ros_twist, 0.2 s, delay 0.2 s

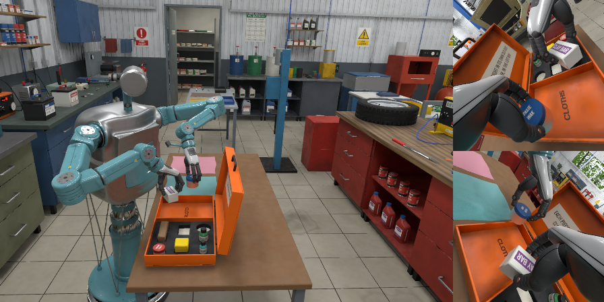R 416 -120 956, 0 0 -100, 50 87 0, 38, tips 15 19 124, 21 72 125, 4 73 125. L 416 40 957, 0 0 -100, -87 48 0, 50, tips 15 -15 124, 21 -80 125, 3 -80 125. Base. Camera 1187 -1076 1580, -44 83 -34, 88 48 3

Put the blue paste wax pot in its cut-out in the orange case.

right_twist: {linear: {x: 0.082, y: -0.034, z: 0.004}, angular: {x: 0.00, y: 0.00, z: -0.38}}
right_gripper: {position: 0.024}
right_thumb: {thumb_x: 0.000, thumb_y: 0.000, thumb_z: 0.000}
right_index: {index_x: 0.000, index_y: 0.000, index_z: 0.000}
right_middle: {middle_x: 0.000, middle_y: 0.000, middle_z: 0.000}
left_twist: {linear: {x: 0.000, y: 0.000, z: 0.000}, angular: {x: 0.00, y: 0.00, z: 0.00}}
left_gripper: {position: 0.035}
left_thumb: {thumb_x: 0.000, thumb_y: 0.000, thumb_z: 0.000}
left_index: {index_x: 0.000, index_y: 0.000, index_z: 0.000}
left_middle: {middle_x: 0.000, middle_y: 0.000, middle_z: 0.000}
cmd_vel: {linear: {x: 0.000, y: 0.000}, angular: {z: 0.00}}
